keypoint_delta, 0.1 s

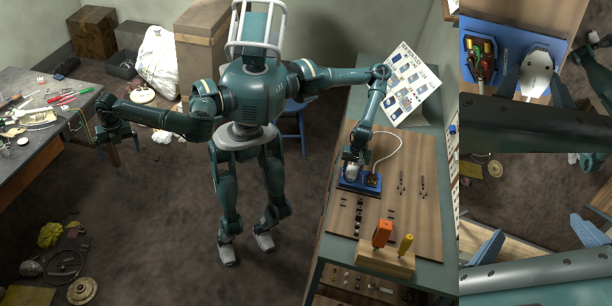R -389 908 954, 0 100 0, 94 0 35, 110. L 521 1176 1114, 1 100 -2, -94 1 34, 49. Base. Camera 1253, 0 69 72, 100 0 0

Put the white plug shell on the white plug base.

R501500499501499500501499500 L500507501511501497493501503 B500500500
